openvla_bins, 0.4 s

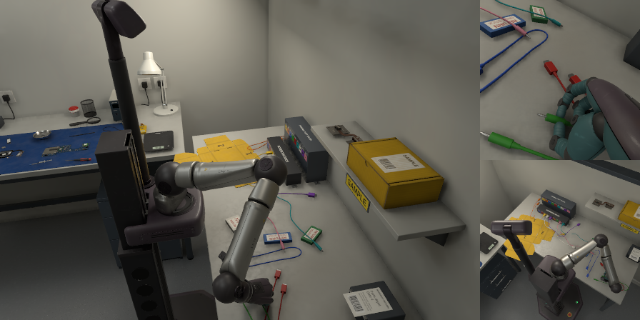R 50 432 1126, -8 64 76, 94 -21 28, 0, tips 17 36 106, 22 55 107, 7 43 65, -10 40 58, -21 40 53. Base. Camera 1819, -4 -85 -53

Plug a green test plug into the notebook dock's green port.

127 126 127 128 128 128 1 128 126 129 127 130 129 128 129 127 127 129 128 128 129 127 128 128 128
